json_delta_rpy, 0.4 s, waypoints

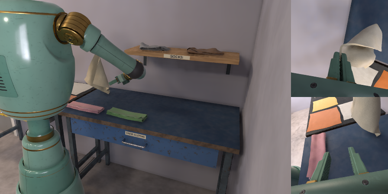R 508 -129 951, 7 87 -49, 100 -8 0, 39. L 641 77 1107, 62 -4 -78, -78 6 -62, 3. Base. Camera -701 -826 1390, 87 34 -36, 37 -93 2

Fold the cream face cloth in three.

{"right": {"position": {"x": -0.2, "y": 0.0, "z": 0.2}, "rotation": {"roll": -0.7, "pitch": -0.1, "yaw": -0.2}}, "left": {"position": {"x": -0.5, "y": -0.7, "z": 3.8}, "grip": 0.04}, "base": {"forward": 0.0, "left": 0.5, "turn_left": 0.0}}
